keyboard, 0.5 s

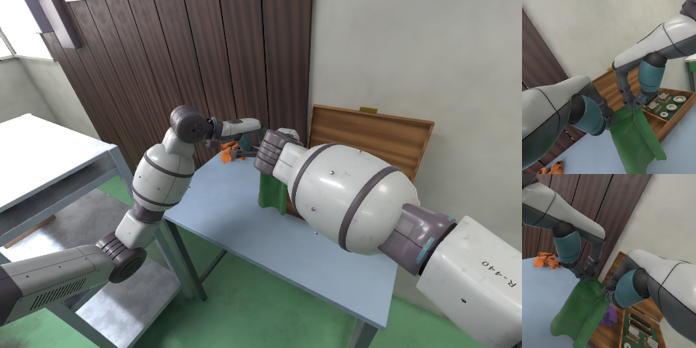R 34 430 609, 0 91 40, 34 -38 86, 0, tips 17 54 152, 31 64 155, 6 70 152. L -25 427 654, 40 91 11, -73 39 -56, 0, tips 17 -55 151, 31 -59 154, 6 -72 152. Base. Camera 1554, -5 61 79, 100 8 0

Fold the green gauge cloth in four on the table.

R> d48 r9 w9 q3 j1 L> d47 r8 w6 q3
